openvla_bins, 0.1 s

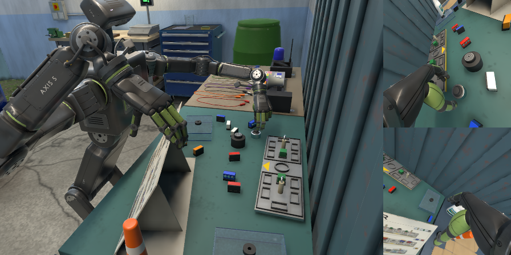R -74 17 573, 5 88 48, 95 11 -29, 96, tips 15 -12 123, 21 106 124, 4 106 125, -13 107 122, -28 104 102. L 309 -16 1236, 6 88 47, -2 -47 88, 62, tips 15 -8 125, 24 -85 125, 7 -85 125, -10 -40 66, -22 -39 60. Base. Camera 660, -5 -88 -48

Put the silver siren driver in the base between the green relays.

128 128 128 128 128 128 255 128 128 128 128 128 128 128 128 128 128 128 128 128 128 128 127 129 129 128 128 128 163 128 128 128 128 128 128 128 128 128 128 128 128 128 128 128 128 128 128
